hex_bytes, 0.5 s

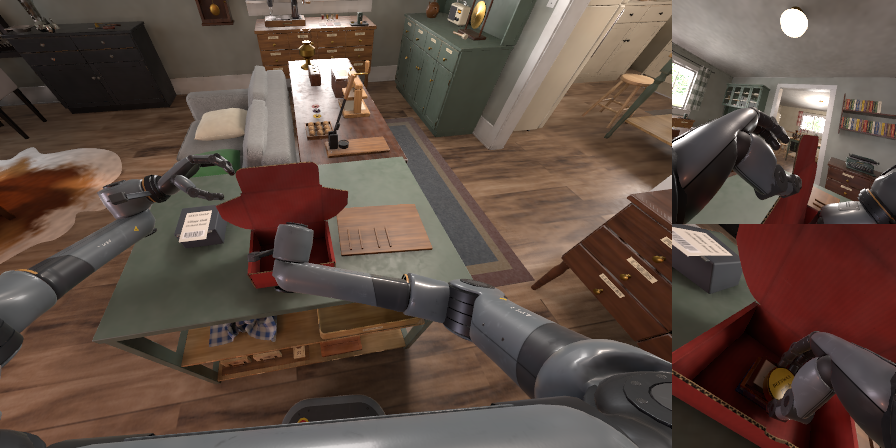R -124 592 388, -3 100 0, -17 0 98, 48, tips 16 13 124, 26 77 125, 6 78 125, -15 71 121. L -272 386 453, 93 33 -12, -30 57 -76, 50, tips 17 -13 123, 27 -80 124, 6 -80 124, -16 -80 121. Base. Head -4 50. Camera 650, 0 77 64, 100 0 0

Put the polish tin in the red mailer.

8047F9838800800800A6F8108027FE8008008008008008008008008008187B78B28037C686979C800800800800800800800800800800800800800800800800800
